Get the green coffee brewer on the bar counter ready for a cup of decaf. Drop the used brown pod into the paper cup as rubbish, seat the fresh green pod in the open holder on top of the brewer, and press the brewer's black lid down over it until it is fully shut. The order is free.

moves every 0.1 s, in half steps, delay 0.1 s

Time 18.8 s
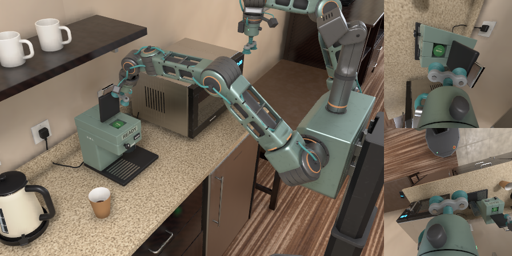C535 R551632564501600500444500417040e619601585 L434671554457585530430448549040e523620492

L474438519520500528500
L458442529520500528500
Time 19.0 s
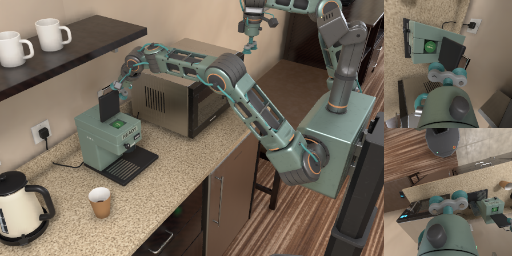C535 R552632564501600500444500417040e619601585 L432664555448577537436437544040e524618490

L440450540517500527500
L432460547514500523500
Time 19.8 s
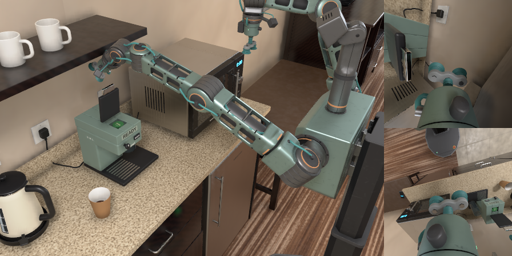C535 R551632564501600500444500417040e619601585 L410656570436562545449421535040e511643505

hold
hold
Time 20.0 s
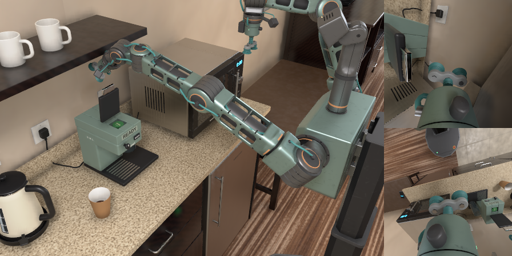C535 R552632564501600500444500417040e619601585 L411656570436562545449421535040e511643505

hold
hold
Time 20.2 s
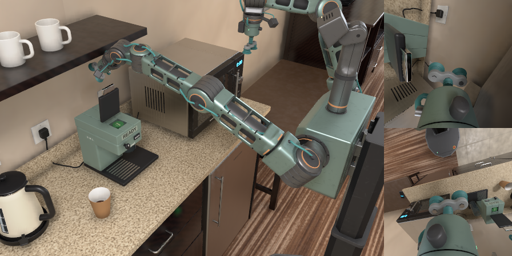C535 R551632564501600500444500417040e619601585 L410656570436562545449422536040e511643506

L509510494
L519522487
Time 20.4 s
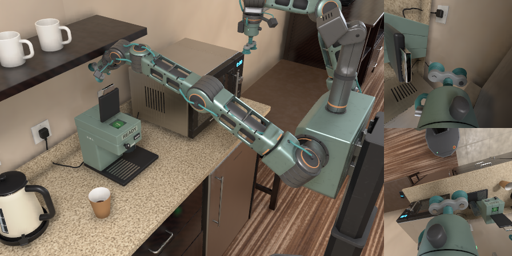C535 R551632564501600500444500417040e619601585 L410656570436562545449422536040e511643506

L530526482499500498500
L537526476497500495500
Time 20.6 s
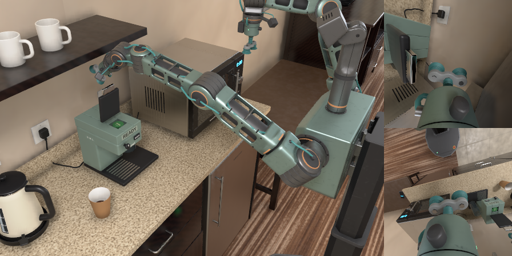C535 R551632564501600500444500417040e619601585 L412659569436562545449422536040e513638502

L546524469497500495500
L554524461494500493500
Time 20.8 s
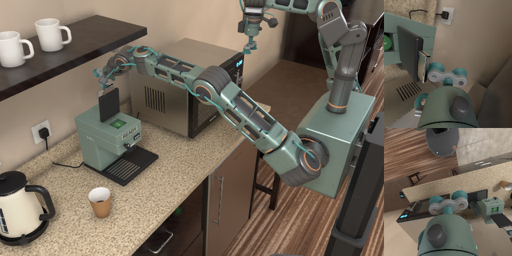C535 R551632564501600500444500417040e619601585 L417662566437564544448423537040e517628496

L556530461490500486500
L553538464486500479500
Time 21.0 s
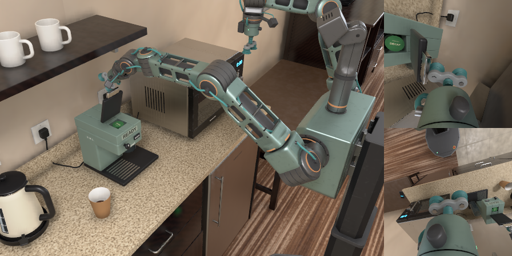C535 R551632564501600500444500417040e619601585 L422664562438565544446424537040e519624494

L542542472483500475500
L532544479483500475500
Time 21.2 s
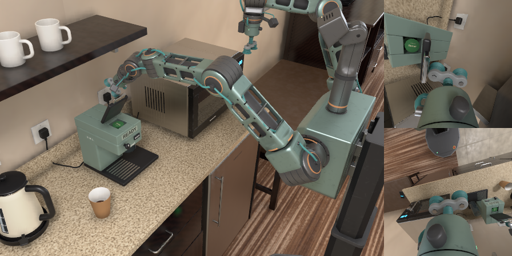C535 R552632564501600500444500417040e619601585 L427668558443571540441430541040e522621492

L525544483483500475500
L521546486483500475500
